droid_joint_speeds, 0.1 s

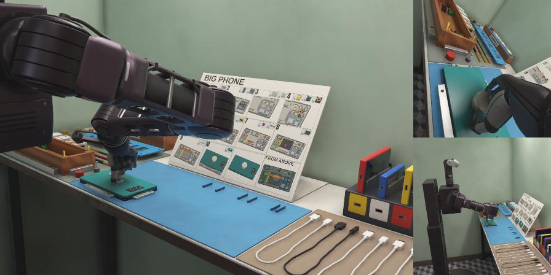R joints 70 13 -103 113 29 -71 77, 389 121 18, 1 0 -100, 80 60 1, 18, tips 14 18 89, 14 61 90, 6 38 53, -8 36 47, -18 35 43. Torso joints 641. Base. Camera -247 -711 387, 74 63 -24, 65 -76 3

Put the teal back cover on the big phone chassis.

[-0.07, -0.02, -0.03, -0.07, -0.07, 0.04, 0.00, 0.96, 0.000, 0.000, 0.000, 0.000, 0.000, 0.000, 0.000, 0.000, 0.000, 0.000, 0.000, 0.000, 0.000, 0.000, 0.000, -0.001, 0.000, 0.000, 0.00]
